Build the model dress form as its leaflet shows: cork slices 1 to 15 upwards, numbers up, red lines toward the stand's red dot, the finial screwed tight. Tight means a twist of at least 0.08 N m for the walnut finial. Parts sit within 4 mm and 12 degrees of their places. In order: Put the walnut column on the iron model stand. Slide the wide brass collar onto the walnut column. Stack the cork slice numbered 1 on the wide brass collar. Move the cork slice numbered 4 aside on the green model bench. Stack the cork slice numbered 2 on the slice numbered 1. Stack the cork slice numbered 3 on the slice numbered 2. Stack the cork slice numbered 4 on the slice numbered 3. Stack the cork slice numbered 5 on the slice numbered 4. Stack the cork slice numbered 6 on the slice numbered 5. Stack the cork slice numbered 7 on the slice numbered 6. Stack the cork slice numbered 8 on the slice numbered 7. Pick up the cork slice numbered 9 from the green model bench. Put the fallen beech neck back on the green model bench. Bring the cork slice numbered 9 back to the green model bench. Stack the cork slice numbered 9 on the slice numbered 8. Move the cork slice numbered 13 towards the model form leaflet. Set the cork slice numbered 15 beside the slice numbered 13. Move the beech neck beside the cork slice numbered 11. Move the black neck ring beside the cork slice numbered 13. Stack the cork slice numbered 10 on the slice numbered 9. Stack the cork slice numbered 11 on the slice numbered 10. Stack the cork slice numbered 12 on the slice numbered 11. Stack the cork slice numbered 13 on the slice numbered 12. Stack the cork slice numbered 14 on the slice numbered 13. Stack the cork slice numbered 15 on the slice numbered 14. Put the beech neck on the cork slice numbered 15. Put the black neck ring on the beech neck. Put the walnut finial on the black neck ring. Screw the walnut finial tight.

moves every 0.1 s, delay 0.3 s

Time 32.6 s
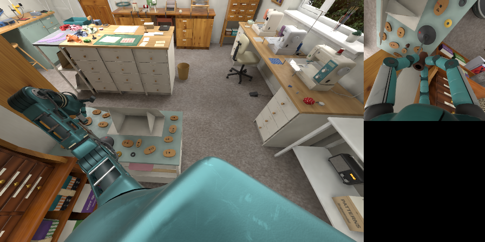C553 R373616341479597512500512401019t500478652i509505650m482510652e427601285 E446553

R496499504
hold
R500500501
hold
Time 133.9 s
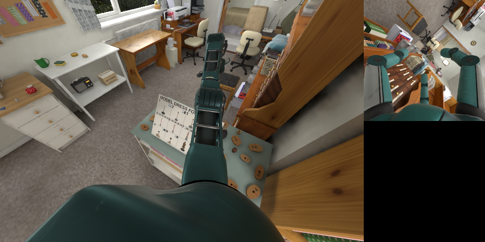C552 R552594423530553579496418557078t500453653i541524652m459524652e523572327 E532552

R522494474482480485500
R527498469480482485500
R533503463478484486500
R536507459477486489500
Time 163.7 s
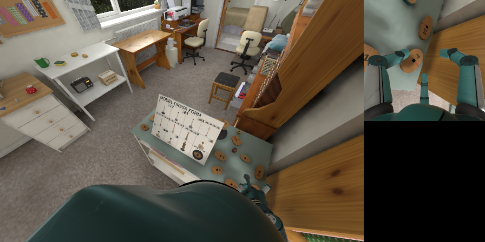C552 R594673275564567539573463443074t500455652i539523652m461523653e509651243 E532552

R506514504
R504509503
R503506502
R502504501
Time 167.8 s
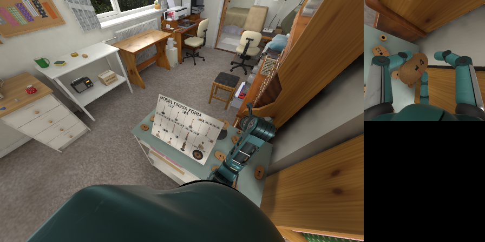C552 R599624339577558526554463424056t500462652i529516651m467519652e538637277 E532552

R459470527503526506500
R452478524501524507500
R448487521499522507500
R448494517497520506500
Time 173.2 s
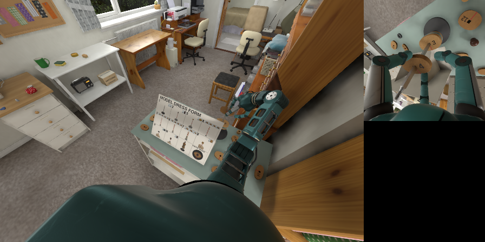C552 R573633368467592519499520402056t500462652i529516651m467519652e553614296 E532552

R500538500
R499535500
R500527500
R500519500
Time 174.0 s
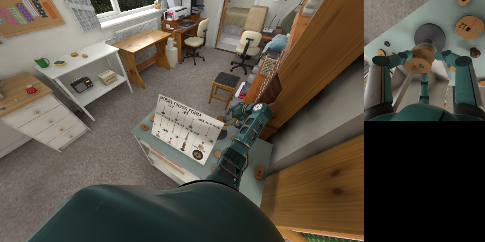C552 R573654368471594516500517401056t500462652i529516651m467519652e549621293 E532552

hold
hold
Rt500502500m502498500
Rt500501500m501500500
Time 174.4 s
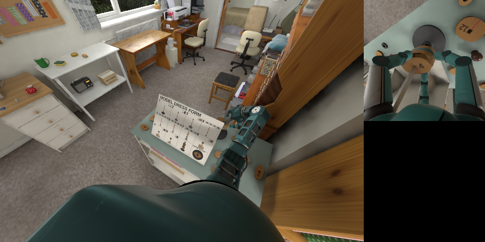C552 R573658368472594516500517401056t500462652i529516651m467519652e548622292 E532552

Rt500499500i501501500m499500500
Rt500498500i502501500m499501500
Rt500498500i503502500m498501500
Rt500497500i503502500m497502500
Rt500497500
Rt500498500i505503501m499501500
Ri505503501
hold
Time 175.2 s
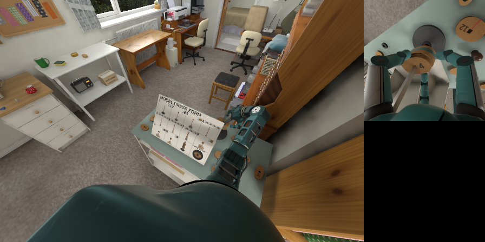C552 R573658368472594516500517401064t500458652i532518651m463521652e548622292 E532552

hold
hold
R500498500t500498500i503502500m498501500
R500494500
R502491498t500498500i502501500
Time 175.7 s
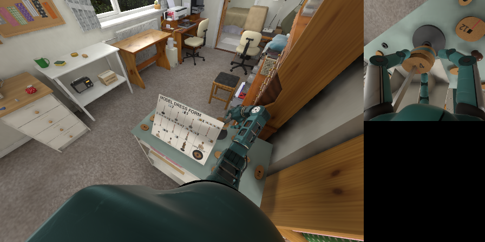C552 R573658368472594516500517401069t500457652i537521652m463521652e548622292 E532552

R507488496
R519482490
R529477482499500500500t500502500i498499500m501499500
R523485470495500500500t500503500i495497500m504497500
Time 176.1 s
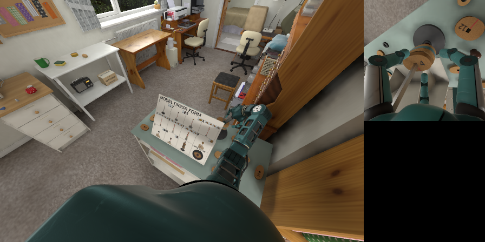C552 R574655368472594517500517401073t500455652i539522652m461522652e549621292 E532552

R509498460491500500500t500502500i498499500m501499500
R492511457491500497500t500503500i496498500m504498500
R480520457492500493500t500500501i501501500m499500500
R474528458494500490500t500499500
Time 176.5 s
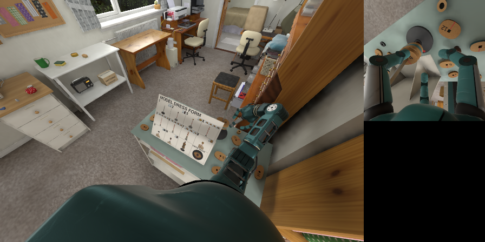C552 R582648358472595512500513401068t500457652i536521652m463521652e554618291 E532552

R473532460496502489500t500499500
R476534460497504489500
R480533461497504489500
R485529467497504491500
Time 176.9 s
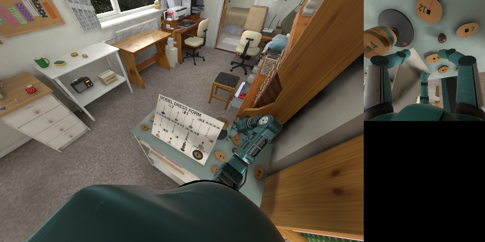C552 R575657339483598504500504400068t500457653i536521652m463521652e546631281 E532552

R490523475498504494500
R495516485499503497500
R498511493499501498500
R499506498
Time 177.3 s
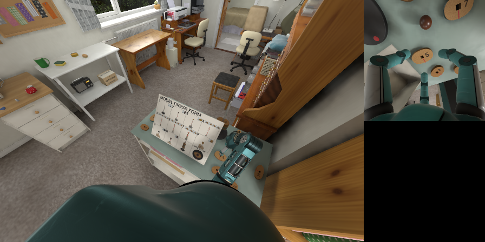C552 R568670324498600501494501400069t500457653i537521652m463521652e530644266 E532552

hold
R500501500
R500500500
hold
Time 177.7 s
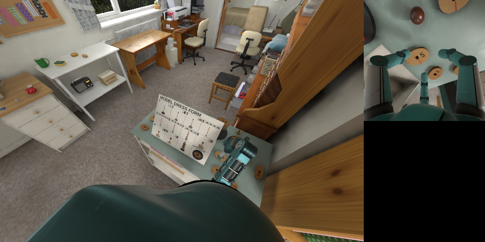C552 R567674321500600500492500400069t500457653i537521652m463521652e525647261 E532552

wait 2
R500509500
R500517499
R500521498
R500519499
R500515500
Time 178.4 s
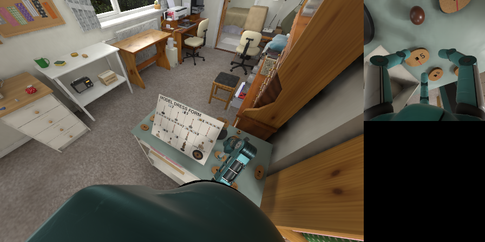C552 R567677321500600500492500400069t500457653i537521652m463521652e524647261 E532552

R500511500
R500507500
R500504500
R500502500
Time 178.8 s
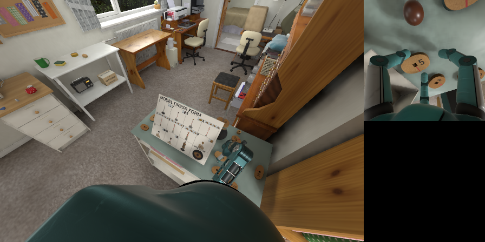C552 R567684321500600500492500400069t500457653i537521652m463521652e522648259 E532552

hold
hold
Rt500506500i495497500m505497500
Rt500511500i490494500m509495500
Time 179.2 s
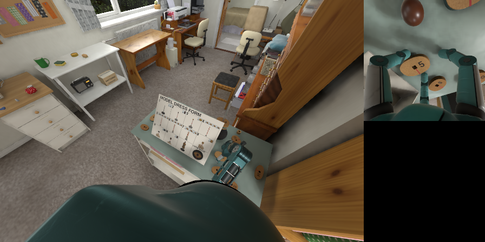C552 R567686321500600500492500400069t500457653i537521652m463521652e522648258 E532552

Rt500503499i496498499m504498499
Rt500504499i494496499m506496499
Ri496498499
Rt500506499i495497499m506497499
R500498500
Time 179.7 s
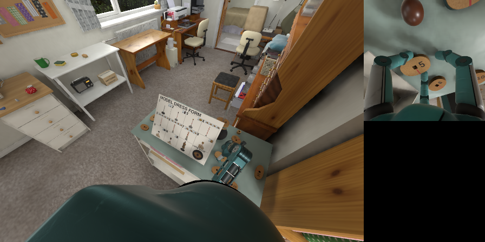C552 R567686321500600500492500400056t500463652i530518652m468519652e522648258 E532552

R500494500
R500489500
R500485500
R500482500
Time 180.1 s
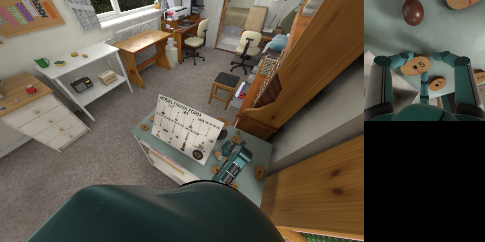C552 R567685321500600500492500400051t500464652i526515651m469518652e522648258 E532552

R500482500
R500485500
R500490500
R500494500
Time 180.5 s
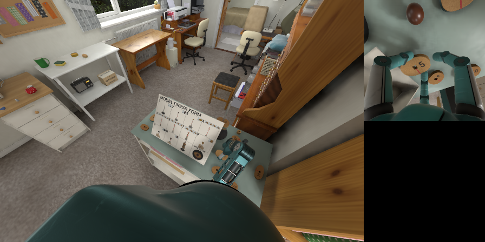C552 R567678321500600500492500400051t500464652i525515651m469518652e524647260 E532552

hold
R500499500
hold
hold
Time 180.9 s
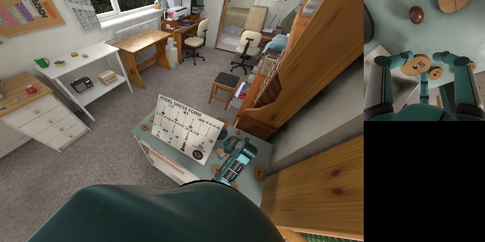C552 R567675321500600500492500400051t500464652i525515651m469518652e524647261 E532552

R505488502499501499500
R510474503499502498500
R516460507502503496500
R521451511504505495500
R524447516507506494500
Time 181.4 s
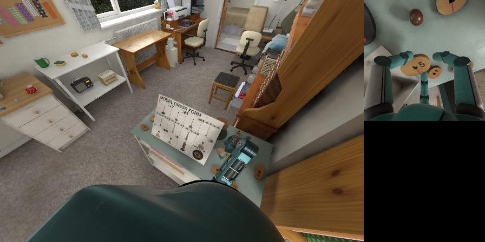C552 R569671321501600499491499400051t500464652i525515651m469518652e526647262 E532552

R524448521510506494500
R522450524512505494500
R519450527513504495500
R516450530514502496500
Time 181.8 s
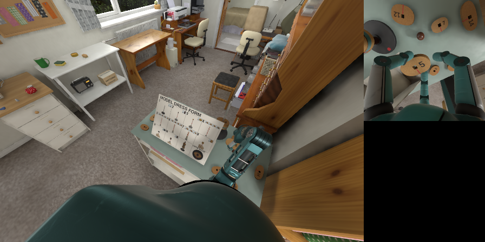C552 R578651327509599507484508402051t500464652i525515651m469518652e535641271 E532552

R513451532513501497500
R509452534511500498500
R502452536509498500500
R491456538504494503500
